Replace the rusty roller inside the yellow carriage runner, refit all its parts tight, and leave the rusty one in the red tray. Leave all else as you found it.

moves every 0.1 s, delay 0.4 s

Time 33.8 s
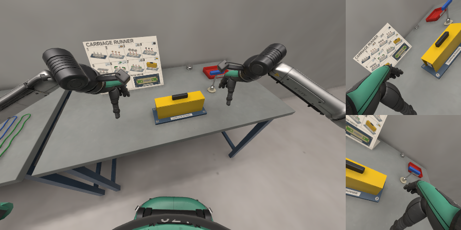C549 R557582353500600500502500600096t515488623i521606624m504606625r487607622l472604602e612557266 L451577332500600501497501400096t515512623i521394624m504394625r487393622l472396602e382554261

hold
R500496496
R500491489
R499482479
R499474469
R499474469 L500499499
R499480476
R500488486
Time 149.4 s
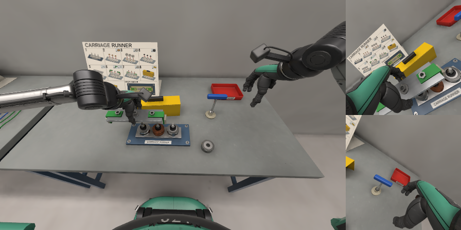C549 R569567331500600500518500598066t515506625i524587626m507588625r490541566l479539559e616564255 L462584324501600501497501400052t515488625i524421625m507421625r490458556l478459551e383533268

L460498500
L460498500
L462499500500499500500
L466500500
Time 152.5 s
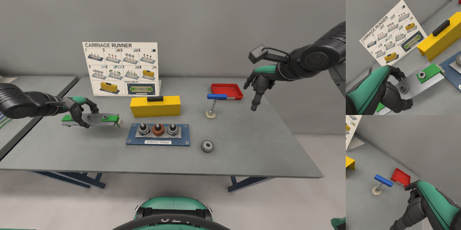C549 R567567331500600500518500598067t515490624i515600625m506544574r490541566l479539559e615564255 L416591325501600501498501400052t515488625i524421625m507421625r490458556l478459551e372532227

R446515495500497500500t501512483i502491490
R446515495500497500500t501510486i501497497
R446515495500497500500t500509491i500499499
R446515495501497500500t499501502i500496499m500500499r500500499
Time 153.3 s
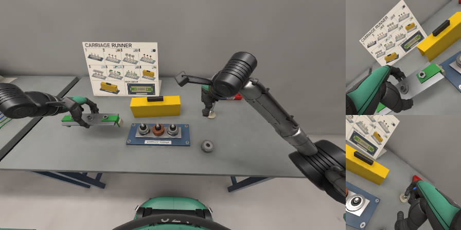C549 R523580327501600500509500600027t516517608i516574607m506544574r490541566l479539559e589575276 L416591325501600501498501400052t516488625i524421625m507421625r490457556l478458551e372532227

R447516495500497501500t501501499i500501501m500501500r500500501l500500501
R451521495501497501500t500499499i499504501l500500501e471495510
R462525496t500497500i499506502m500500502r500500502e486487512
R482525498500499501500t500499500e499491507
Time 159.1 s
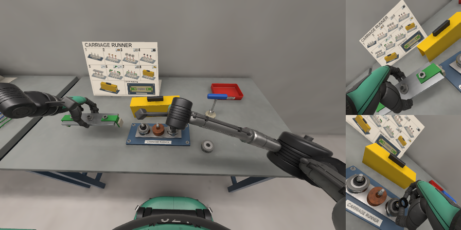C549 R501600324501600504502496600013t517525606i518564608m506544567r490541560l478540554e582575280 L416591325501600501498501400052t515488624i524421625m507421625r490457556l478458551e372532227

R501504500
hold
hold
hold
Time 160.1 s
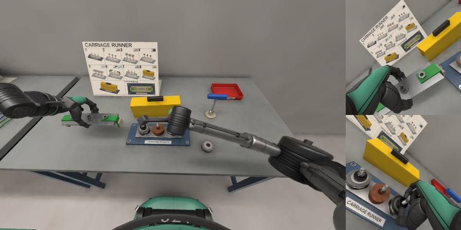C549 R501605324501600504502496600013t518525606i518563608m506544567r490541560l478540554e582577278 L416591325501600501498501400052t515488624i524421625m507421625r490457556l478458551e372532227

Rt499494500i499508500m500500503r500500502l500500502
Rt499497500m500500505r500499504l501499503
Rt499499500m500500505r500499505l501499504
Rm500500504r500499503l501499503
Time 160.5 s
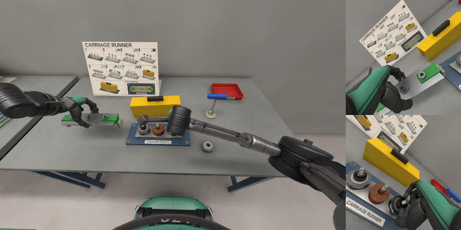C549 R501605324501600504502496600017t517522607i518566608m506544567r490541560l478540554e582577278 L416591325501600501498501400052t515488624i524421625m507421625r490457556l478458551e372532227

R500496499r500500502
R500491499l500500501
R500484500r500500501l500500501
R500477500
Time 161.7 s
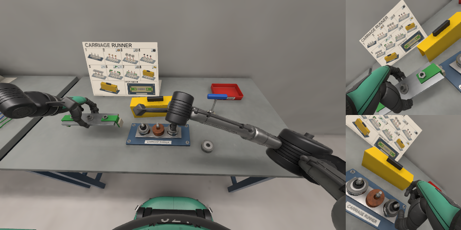C549 R501594323501600504502496600024t516519607i517573608m506543574r490540566l479539560e581573282 L416591325501600501498501400052t516488624i524421625m507421625r490457556l478458551e372532227

Rt502491513i501514514m499505523
Rt500479517i502525516m498529544
Rt499472512i504526509m498554544
Rt499477504i505514503m500555528
Rt498488500i505506500m503536508
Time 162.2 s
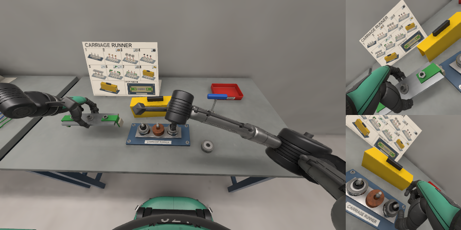C549 R500594323501600504502496600028t517517611i516579615m507543581r490540566l479539560e581573282 L416591325501600501498501400052t516488624i524421625m507421625r490457556l478458551e372532227

Rt499495499i504503500m502517500
Rm501507500
hold
R500498500t500503501i500497501m500495500
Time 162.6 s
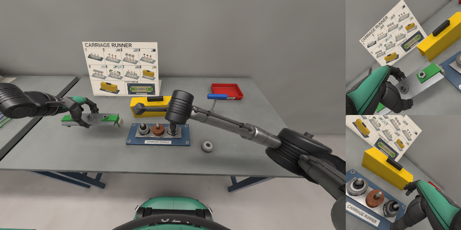C549 R500594323501600504502496600096t516489623i522604625m505600626r490540566l479539560e581573282 L416591325501600501498501400052t516488624i524421625m507421625r490457556l478458551e372532227

R499493500t500509501i500491501m500488500
R494489499t500514501i500488501m500488500
R479492499499500501500t500513501i500490500m500488500 Lt501470494
R466498499498500501500t499506500i500492499m500495500
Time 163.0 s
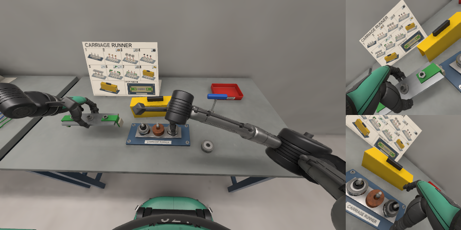C549 R500594323501600504502496600096t515488623i524605625m506607625r490540566l479539560e581573282 L416591325501600501498501400052t516488624i524421625m507421625r490457556l478458551e372532227

R461504499498500500500t499505500i500497500m500495500
R466508498t500501500i500501500m500499500e472493511
R481511499t500506500i500500501m500497500r500500499l500500499e489490509
R495512499500500501500t500501500i500498500m500499500r500501500l501500500e501495503
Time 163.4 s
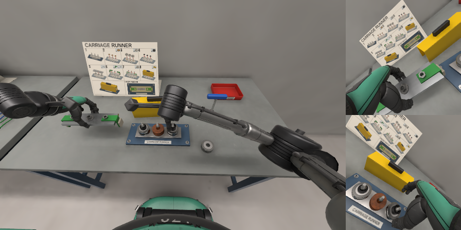C549 R492591323500600503502497600073t515502625i524591626m506591625r490540566l479539560e572573286 L416591325501600501498501400052t516488624i524421625m507421625r490457556l478458551e372532227

R501508499t500503500i500498500m500498500
Rt500506500i500497500m500497500r500500497l501501498
Rt500499500i500500499m501500500r500500501l500500501
R500499500m500501500r500500501l500500501
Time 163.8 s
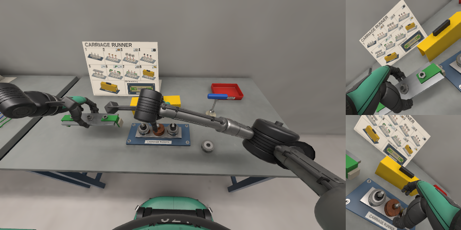C550 R483595323501600502502498600068t515507625i524590626m506589625r490540565l479539559e565570289 L416591325501600501498501400052t515488624i524421625m507421625r490457556l478458551e372532227

Rr500500502
hold
R501501500
R500506500
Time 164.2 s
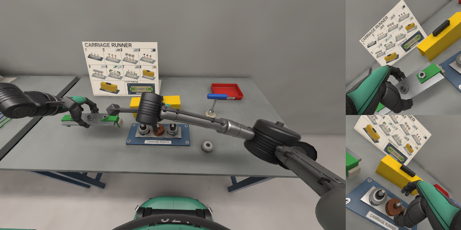C549 R483596323500600502502498600065t515507625i524588625m507588625r490540566l479539559e566571288 L416591325501600501498501400052t515488624i524421625m507421625r490457556l478458551e372532227

R500511499500499500500
R501514499
R501515499
R501515500
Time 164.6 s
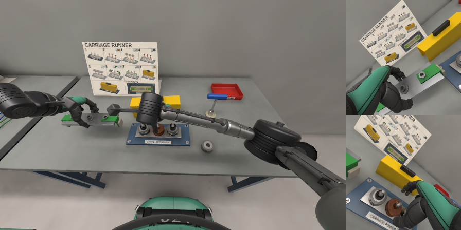C549 R483597323500600502502498600068t515506625i524589625m506588625r490540566l479539560e566571288 L416591325501600501498501400052t515488624i524421625m507421625r490457556l478458551e372532227

R501515500
R500515499
R500512499
R501506500
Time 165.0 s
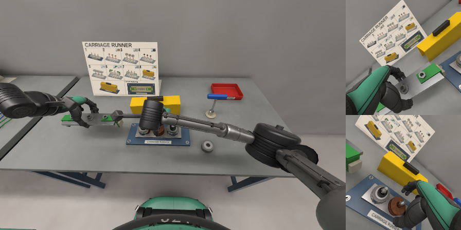C549 R483602323500600501501499600068t515506625i524589625m506588625r490540566l479539560e567573287 L416591325501600501498501400052t515488624i524421625m507421625r490457556l478458551e372532227

hold
hold
Rt500502500i500495501m500497500
Rt500504500i500493501m500495500
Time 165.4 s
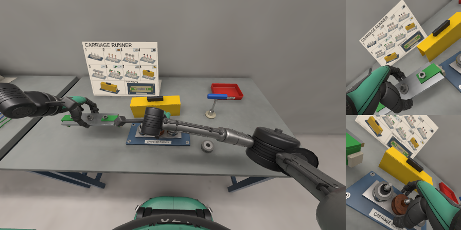C549 R483608323500600502501498600068t515506625i524589625m506588625r490540566l479539560e567575285 L416591325501600501498501400052t515488624i524421625m507421625r490457556l478458551e372532227

Ri500494500
Rt500504500i500496500m500495500
Rt500504500i500496500m500495500
Rt500504500i500495500m500495500
Rt500504500i500495500m500495500
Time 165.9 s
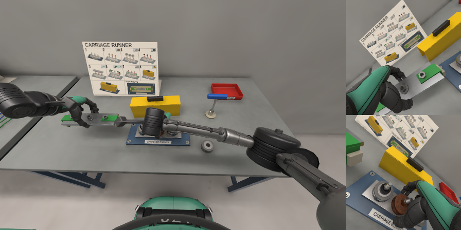C549 R483608323500600502501498600061t515508625i524583626m506585625r490540566l479539560e568575285 L416591325501600501498501400052t515488624i524421625m507421625r490457556l478458551e372532227

Rt500504500i500495500m500495500
Rt500504500i500500499m500495500
Ri500498499m500498499
Rt501512498i499494499m500495498r500500498l500500498
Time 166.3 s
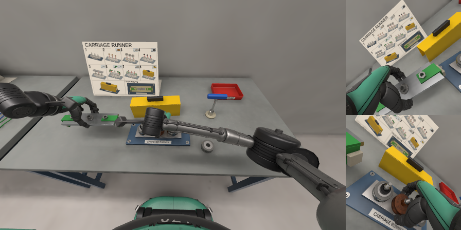C549 R483608323500600502501498600052t515512625i524579626m506579625r490540566l479539560e568575285 L416591325501600501498501400052t515488624i524421625m507421625r490457556l478458551e372532227

Rt501520497i499489499m500491497r500500497
R500499499t501522496i499488499m500490497l501500497
R500495499t501522496i499487498m500488497r500500497l501500497
R500491499r500500497
R500485500500500500500r500500497l500500498
R500479499t502522496r500500497l500500498
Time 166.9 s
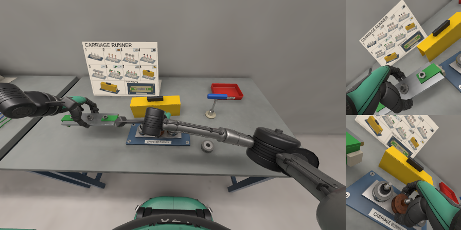C549 R483608323500600501501499600047t515515624i524577625m506577625r490540565l479539559e568575285 L416591325501600501498501400052t515488624i524421625m507421625r490457556l478458551e372532227

R500475499e497490507
R500474499r500501497l500501498e497489508
R500474499e496489508
R502476501e500484509
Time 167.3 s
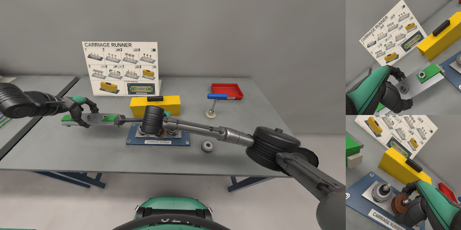C550 R483605323500600501501499600046t515515624i524576625m506576625r490540561l479539555e567574286 L416591325501600501498501400052t515488624i524421625m507421625r490457556l478458551e372532227

R511478508500501500500r499501498l500501498e509480509
R521479516e517483506
R532480524500502500500e524488501
R539480530500503500500e529489498
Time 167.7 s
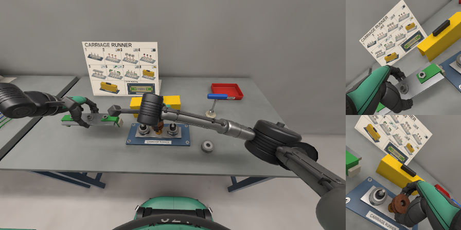C550 R483595323500600501501499600046t515515624i524576625m506576625r490541558l479540553e566568289 L416591325501600501498501400052t515488624i524421625m507421625r490457556l478458551e372532227

R543481532500503500500r500502499l500501499e530488496
R543483532500502500500e529489495
R543484532500503500500e526489494
R543484532501503500500e524489493
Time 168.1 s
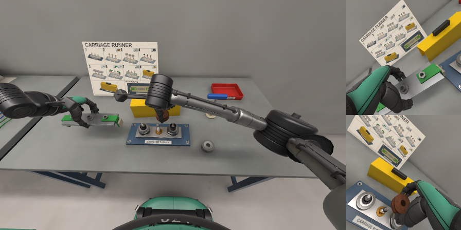C549 R493587331500600501503499600046t515515624i524576625m506576625r490542556l478541551e576562290 L416591325501600501498501400052t515488624i524421625m507421625r490457556l478458551e372532227

R544485533501503500500e522489493
R544488532500503500500
R544492533500503500500
R544495533501503500500
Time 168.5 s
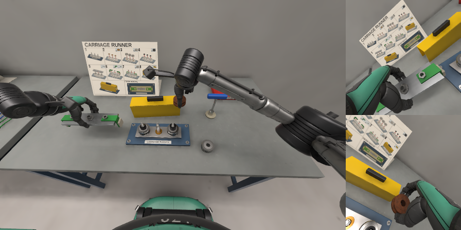C549 R511580345500600501508499600046t515515624i524576625m506576625r490543556l478542550e587558288 L416591325501600501498501400052t515488624i524421625m507421625r490457556l478458551e372532227

R545498533501503500500
R544500533501503500500
R543505532
R541512530501502500500
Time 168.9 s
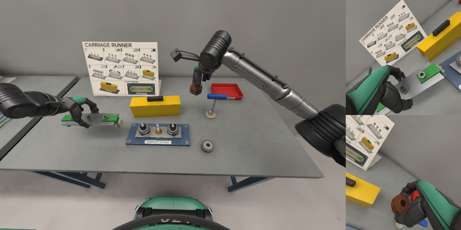C549 R530576360500600500512500599046t515515624i524576625m506576625r490543556l478542550e594554285 L416591325501600501498501400052t515488624i524421625m507421625r490457556l478458551e372532227

R539522529501503500500
R537529527501503500500
R535532526501502500500
R535532526501502500500
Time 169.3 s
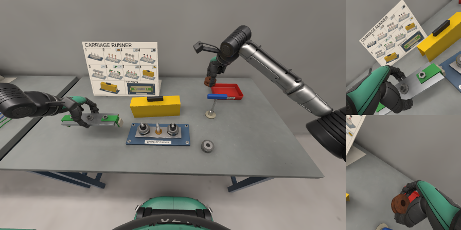C549 R549578374500600501515499599046t515515624i524576625m506576625r490543556l478542550e596554284 L416591325501600501498501400052t515488624i524421625m507421625r490457556l478458551e372532227

R534533526501503500500
R532531525
R525524519501502499500
R517515512
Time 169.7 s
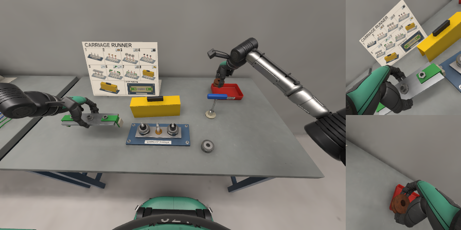C549 R565591387500600500518500598046t515515624i524576625m506576625r490543556l478542550e594556284 L416591325501600501498501400052t515488624i524421625m507421625r490457556l478458551e372532227

R507506506
R501500501501500500500
hold
hold
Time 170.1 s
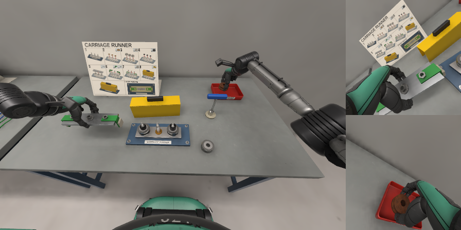C550 R577603396500600500521500598046t515515624i524576625m506576625r490543556l478542550e588556288 L416591325501600501498501400052t515488624i524421625m507421625r490457556l478458551e372532227

hold
R500499500
R501503501500500501500
R500507503500500503500
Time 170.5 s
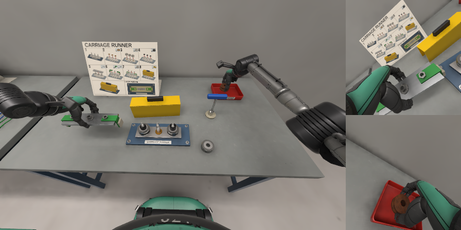C549 R578604397500600501521499598046t515515624i524576625m506576625r490543556l478542550e587556288 L416591325501600501498501400052t515488624i524421625m507421625r490457556l478458551e372532227

R500513502
R500517500
R500516499
R500511499
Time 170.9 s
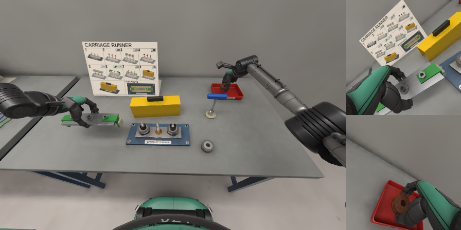C549 R578607398498600501521500598046t515515624i524576625m506576625r490543556l478542550e586556289 L416591325501600501498501400052t515488624i524421625m507421625r490457556l478458551e372532227

R501506499
R500505499t502517497i498491498m500492498
R500502500t501506500i499497500m500497500
Rt500499500i500501500m500501500
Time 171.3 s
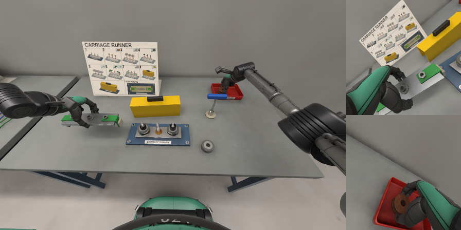C550 R578614398498600501522500598046t515515624i524576625m506576625r490543556l478542550e583558289 L416591325501600501498501400052t515488624i524421625m507421625r490457556l478458551e372532227

Rt500499500i501502500
Rt500499500i500502500m500502500
Rt500498500i500502500m500503500
Rt500495500i500506500m500506500r500499501l500499501
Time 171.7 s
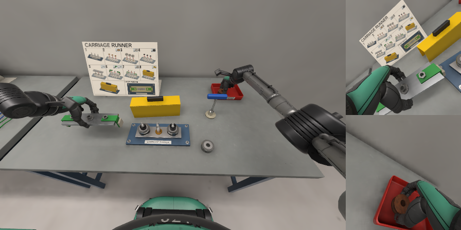C549 R578615399498600501521500598049t515513625i524578625m506577625r490543556l478542550e583558290 L416591325501600501498501400052t515488624i524421625m507421625r490457556l478458551e372532227

Rt500493500i500508500m500509500r500499502l501497503
Rt500495500r500498506l500499504
Rr500499504l501498506
R500498499r500498507
R500490499r500499505l500500503
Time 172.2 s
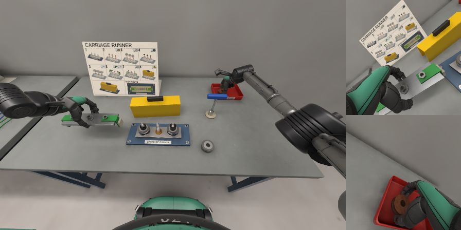C549 R578615399498600501521500598060t515508625i524583625m506583625r490542556l478541551e583558290 L416591325501600501498501400052t515488624i524421625m507421625r490457556l478458551e372532227

R501481499i500502500m500501500r500499504l500500502
R500472497r500500502
R498467492500501500500l501500501
R492463482500502500500l501500501e526495488
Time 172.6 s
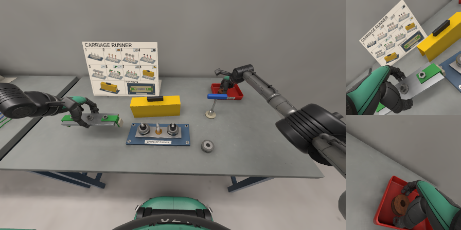C549 R578614398498600501522500598066t515506625i524587625m506587625r490540564l478539557e583558289 L416591325501600501498501400052t515488624i524421625m507421625r490457556l478458551e372532227

R487461471500504500500
R485460465499504500500
R485459464499504500500
R484460463499504500500
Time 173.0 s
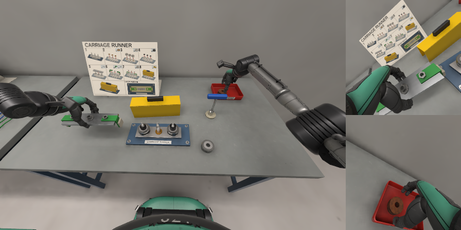C550 R577600395498600502523499597067t515506625i524588625m506588625r490540566l479539559e591556286 L416591325501600501498501400052t515488624i524421625m507421625r490457556l478458551e372532227

R482465461499505500500
R480477457498505500500
R479489452498506500500e514499486
R478497449498506500500
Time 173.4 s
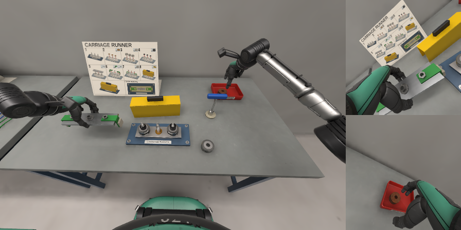C549 R570583380499600502529498596067t515506625i524589625m506588625r490540566l479539559e601554280 L416591325501600501498501400052t515488624i524421625m507421625r490457556l478458551e372532227

R478499448499506500500
R477500448499506500500
R477501449498506500500
R477503449498506500500
